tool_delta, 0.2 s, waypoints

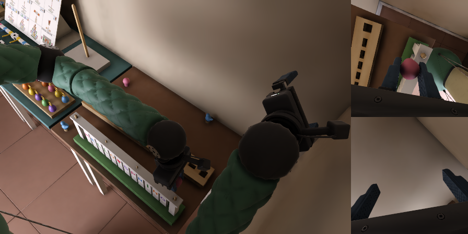R 286 420 345, 60 32 73, 46 61 -65, 110. L 40 717 281, 16 98 -8, -51 1 -86, 29. Camera 919, 4 82 58, 100 -5 0

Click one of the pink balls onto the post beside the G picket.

R500500500500500500500 L516526495496500515471
